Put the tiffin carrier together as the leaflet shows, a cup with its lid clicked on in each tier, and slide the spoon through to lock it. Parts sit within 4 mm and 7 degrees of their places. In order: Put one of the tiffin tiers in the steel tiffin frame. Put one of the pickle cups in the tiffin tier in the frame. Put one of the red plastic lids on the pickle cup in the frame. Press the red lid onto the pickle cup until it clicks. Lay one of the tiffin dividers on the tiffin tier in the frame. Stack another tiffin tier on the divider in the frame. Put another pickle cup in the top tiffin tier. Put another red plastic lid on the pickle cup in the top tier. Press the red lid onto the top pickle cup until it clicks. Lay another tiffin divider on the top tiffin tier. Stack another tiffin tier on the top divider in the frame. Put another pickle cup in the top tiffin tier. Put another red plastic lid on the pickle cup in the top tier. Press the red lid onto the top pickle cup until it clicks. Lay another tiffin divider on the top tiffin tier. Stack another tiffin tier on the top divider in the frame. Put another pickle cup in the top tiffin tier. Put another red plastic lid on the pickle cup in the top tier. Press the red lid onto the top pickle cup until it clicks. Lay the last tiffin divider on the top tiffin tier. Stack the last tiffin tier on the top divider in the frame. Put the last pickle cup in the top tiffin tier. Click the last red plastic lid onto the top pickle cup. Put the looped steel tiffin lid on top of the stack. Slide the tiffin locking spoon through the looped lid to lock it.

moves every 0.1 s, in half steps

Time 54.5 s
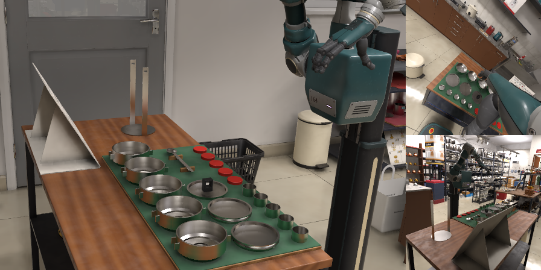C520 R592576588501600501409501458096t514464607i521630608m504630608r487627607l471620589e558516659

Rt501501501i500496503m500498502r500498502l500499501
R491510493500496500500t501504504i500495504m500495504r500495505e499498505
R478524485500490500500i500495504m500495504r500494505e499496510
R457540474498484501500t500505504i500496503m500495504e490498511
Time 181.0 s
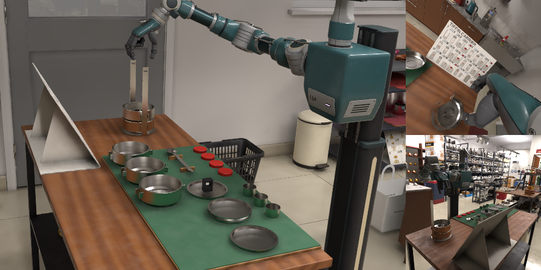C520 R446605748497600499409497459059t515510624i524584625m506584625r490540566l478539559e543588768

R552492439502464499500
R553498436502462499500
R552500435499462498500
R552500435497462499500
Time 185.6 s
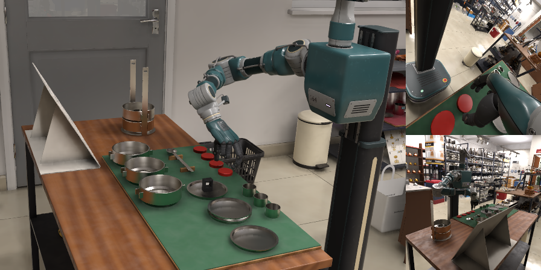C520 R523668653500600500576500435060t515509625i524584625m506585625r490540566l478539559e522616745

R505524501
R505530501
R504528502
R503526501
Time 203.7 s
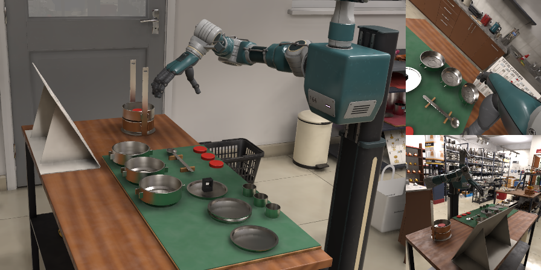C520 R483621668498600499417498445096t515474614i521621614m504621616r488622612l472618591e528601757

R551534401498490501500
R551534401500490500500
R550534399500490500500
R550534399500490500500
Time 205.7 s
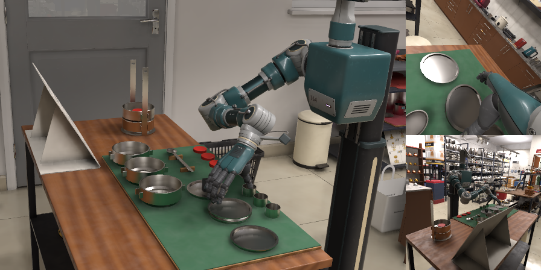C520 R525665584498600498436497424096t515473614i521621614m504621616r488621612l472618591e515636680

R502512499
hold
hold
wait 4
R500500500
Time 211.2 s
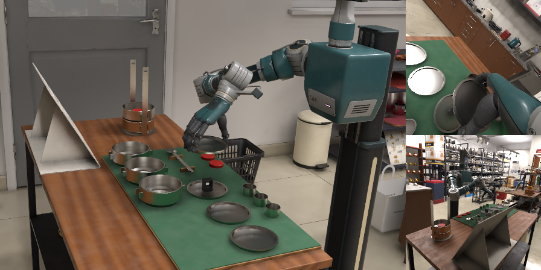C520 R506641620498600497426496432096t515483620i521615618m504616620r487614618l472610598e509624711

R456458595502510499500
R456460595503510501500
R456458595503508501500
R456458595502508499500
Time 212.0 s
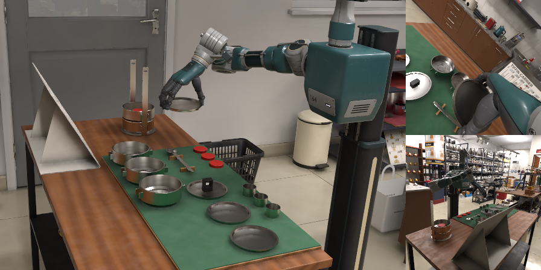C520 R486623661498600498418498443096t515483620i521615618m504616620r487614618l472610598e523606750

R456458595502510499500
R457458597501510502500
R457458597501510502500
R456458595500510500500
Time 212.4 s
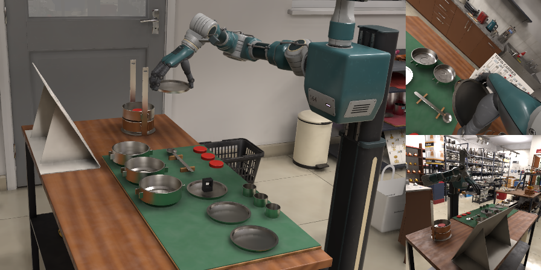C520 R477615682498600499414497449096t515483620i520615618m504616619r488613618l472610598e535596763

R456460595502510499500
R456460595503510501500
R456462595501510502500
R455464598500510500500
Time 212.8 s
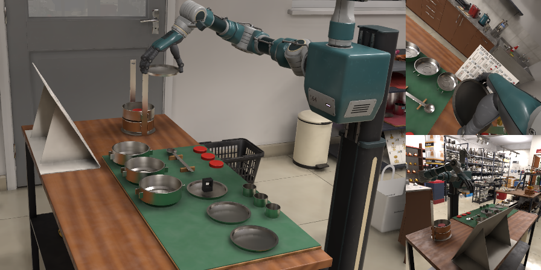C520 R466607702498600499411498455096t515483620i520615618m504616619r488613618l472610598e543588768

R456470600500510500500
R455476601502510499500
R455484601503510501500
R454492599501510502500
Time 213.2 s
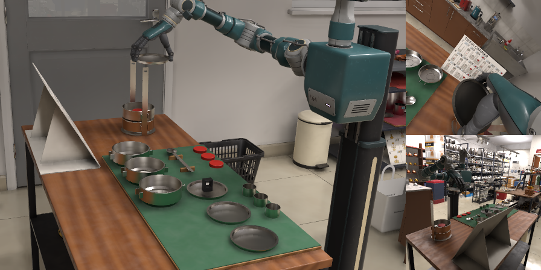C520 R456603724498600499408498461096t515483620i520615618m504616619r488613618l472610598e546586770

R453496602501510502500
R455498601502510499500
R456500595502510499500
R460504586503510501500
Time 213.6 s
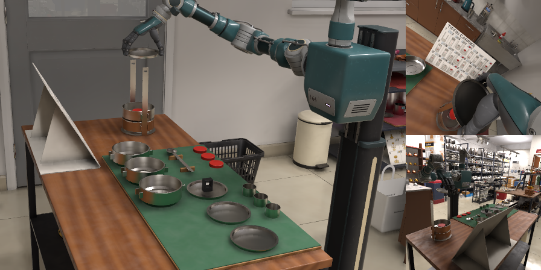C520 R445603745499600499405499468096t515483620i520615618m504616619r488613618l472610598e543588768

R474516562
R486528536501504502500t499516504m500496501
R496528516
R500516504
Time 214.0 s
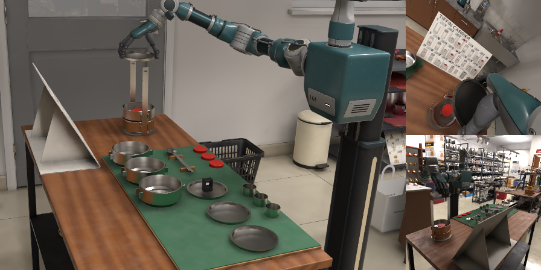C520 R442608753498600499404498471096t515483620i520615618m504616619r488613618l472610598e542589767

hold
hold
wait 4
R505498497
hold
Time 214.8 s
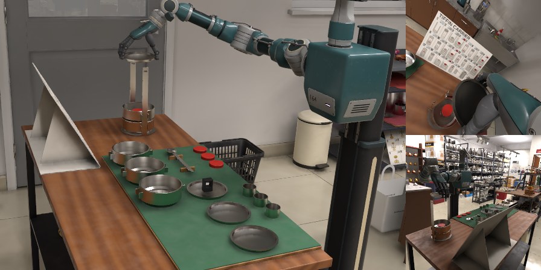C520 R442609753498600500404498471096t515483620i520615618m504616619r488613618l472610598e542589768

hold
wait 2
Rt498515504r501496502
hold
hold
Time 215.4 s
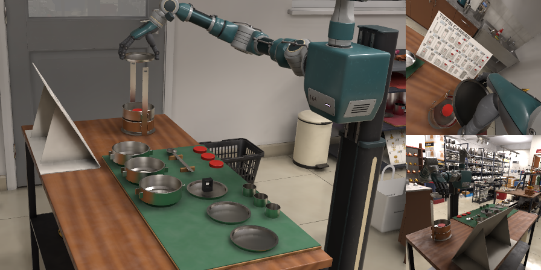C520 R442609753498600500404498471096t515483620i520615618m504616619r488613618l472610598e542589768

R503502498498500501500r501494502
R504506500494500501500
R506510499492500502500
R506514499495500503500
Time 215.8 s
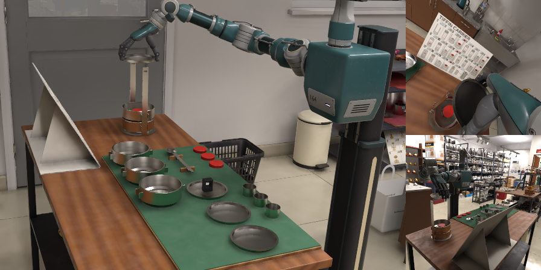C520 R442610752497600496404496471096t514483620i520615618m504616619r488613618l472610598e544588769

R506522499497500502500
R503532498
R503544498
R502556496
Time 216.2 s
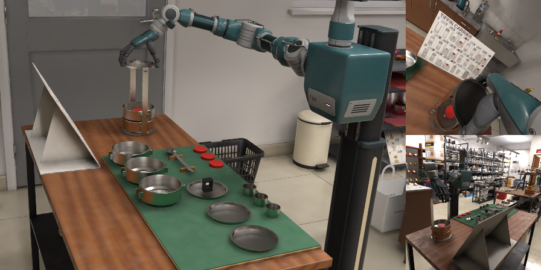C520 R442617752497600495404495471096t514483620i520615618m504616619r488613618l472610598e547585770

R503564498
R503572498
R503574498501498502500
R502574499
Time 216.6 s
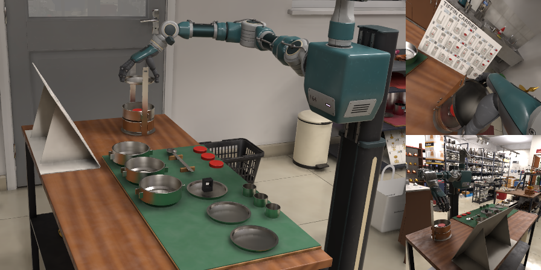C520 R442632752496600495405495471096t514483620i520615618m504616619r488613618l472610598e549584771

R502574499
R503574498
R503560498
R503546498500500500500
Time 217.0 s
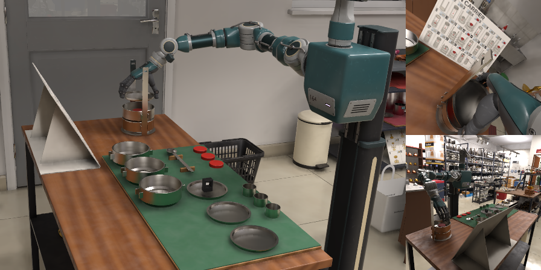C520 R442648752496600495405495471096t514483620i520615618m504616619r488613618l472610598e547586770

R502528496
R502514496
R503502498
hold
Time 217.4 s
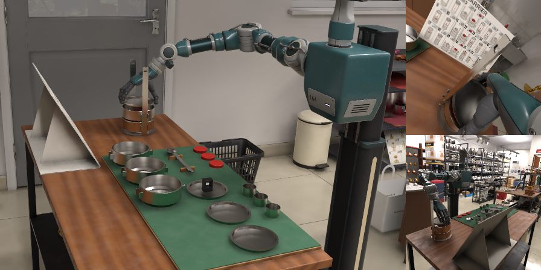C520 R442652752496600495405495471096t514483620i520615618m504616619r488613618l472610598e547587770

hold
Rt500516504i499491503m501497500r500494502
hold
hold
hold
R502498499
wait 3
R503504498
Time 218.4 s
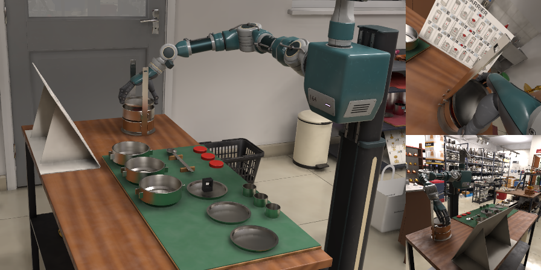C520 R442652752496600495405495471096t515483619i520614618m504616619r487612618l472610598e547587770

R501512497
R501514497
R502512499
R503510498t498516504m500496501r502494502
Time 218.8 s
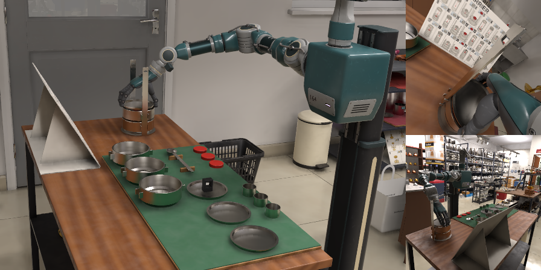C520 R442655752496600495405495471096t515483619i520614618m504616619r487612619l472610598e546588770

R503508498
R503508498
R502506499
hold
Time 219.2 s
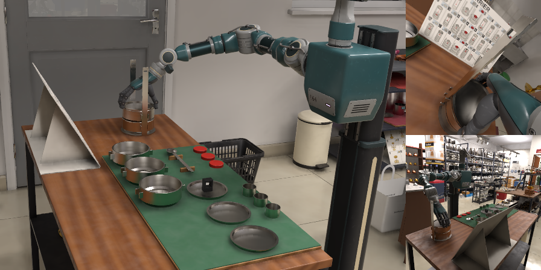C520 R442657752496600495405495471096t515482619i520614618m504616619r488612619l472610598e546589770

R503502498
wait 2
Rt498512504i500494503m500497501r501496502
Rt500504501i500498501m500499500r500499501
Rt500500499i500500499m500501500r500500499
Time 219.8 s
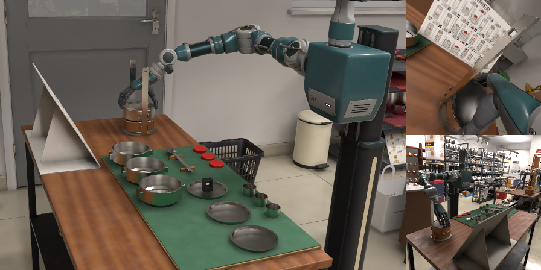C520 R442657752496600495405495471096t515482619i521615618m504616619r487613619l472610598e546589770

Rt500499499i500501499m500501499r500501499l500502499
Rt498498499i500502498m500502498r500502499l500503498
Rt503497499m500502498r500502499
Rl500501499
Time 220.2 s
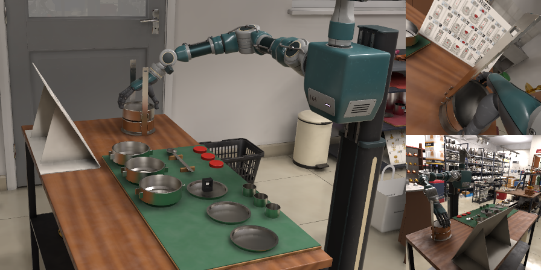C520 R442657752496600495405495471096t516479618i521617616m504619617r487616617l472613596e546589770

Rt499497498i500501500m500500501r500503497l500503497
R502496499t495497499m500500501r500504496l500504496
R502484499t497497498r500504497l500504497
R502474499t501498499i500501500m500501500
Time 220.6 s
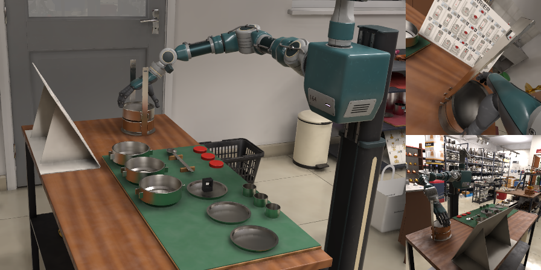C520 R442655752496600495405495471096t514475616i521618616m504619618r487620613l472615595e546588770

R503470498t502499499l499503497
R503474498
R501480497
R501488497
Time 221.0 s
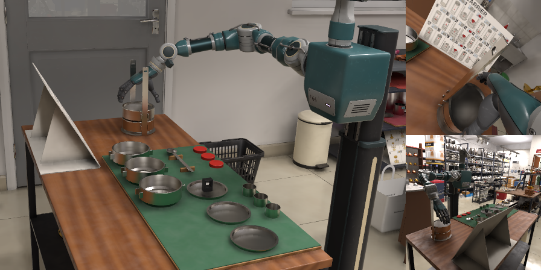C520 R442651752496600495405495471096t515475615i521619616m504620618r487620613l472617592e547587770

hold
hold
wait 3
R504476500
R504448500
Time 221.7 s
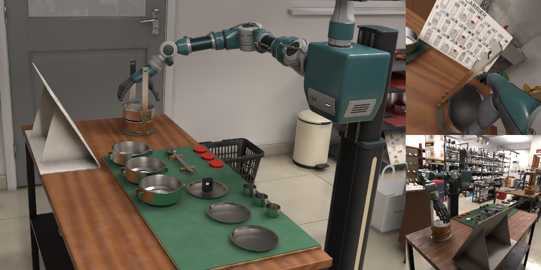C520 R442648752496600495405495471096t515475615i521619616m504620618r487620613l472617592e547587770

R502418499
R501398497
R502386499
R502384499
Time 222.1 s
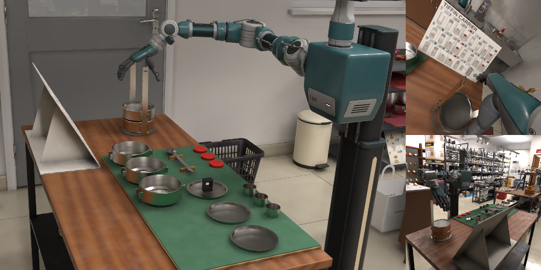C520 R442627752496600495405495470096t515475615i521619616m504620618r487620613l472617592e548584771

R502388496
R505396488t500497498i500503498m500503498r500503498l500502498
R510418466500492500500t500496498m500503497l500503498
R516444440500486500500
